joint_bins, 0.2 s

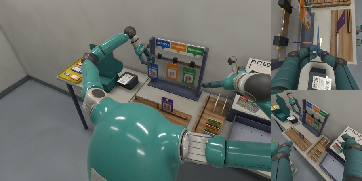R joints 51 95 46 132 -59 93 -65, 270 -240 507, 72 44 -54, 64 -73 24, 126, tips 0 -75 146, 12 74 147, -12 74 147. L joints 85 69 -47 83 -72 86 -147, 559 232 263, 13 -45 -88, -99 1 -15, 0, tips 0 8 145, 12 -7 147, -12 -7 146. Torso joints 461. Base. Camera -371 -276 983, 61 42 -67, 51 -86 -7

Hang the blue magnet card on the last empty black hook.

128 128 128 128 128 128 128 255 128 128 128 128 128 128 128 128 128 127 128 129 126 127 125 127 1 128 128 128 128 128 128 128 128 128 128 128 128 128
